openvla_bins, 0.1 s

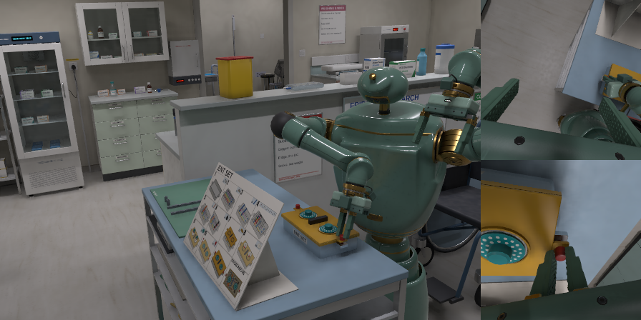R 314 225 1275, -24 97 -1, 71 17 -69, 14. L 495 -41 1049, -35 94 6, -50 -24 83, 110. Base. Camera 679, -5 -96 -29

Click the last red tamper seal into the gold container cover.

128 128 128 128 128 128 58 128 128 128 128 128 128 255 128 128 128
